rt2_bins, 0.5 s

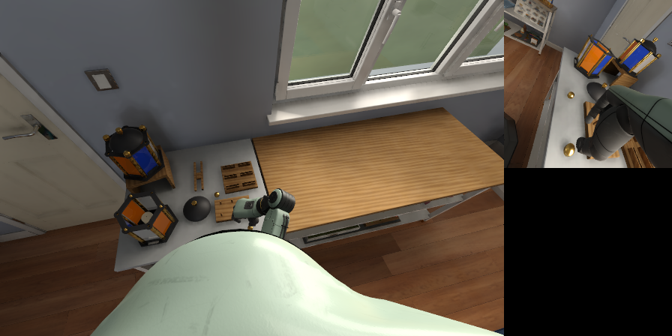R 411 -38 825, 0 2 -100, 44 90 2, 19, tips 20 29 148, 20 82 150, 8 52 89, -13 48 79. Base. Camera 101 -13 1667, 56 -10 -82, -18 -98 0

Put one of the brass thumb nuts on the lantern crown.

0 124 114 104 127 128 123 205 128 128 128 128 128 128 128 128 128 128 128 128 128 128 128
